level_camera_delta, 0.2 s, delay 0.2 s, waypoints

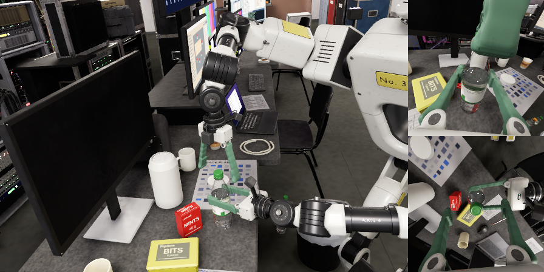R -5 538 814, 0 100 0, 74 0 -67, 124. L -9 633 815, -73 17 66, 67 0 74, 58. Camera 833, -4 45 89, 100 9 0

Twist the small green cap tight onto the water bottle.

R500490500500500500500 L500499500500500500490
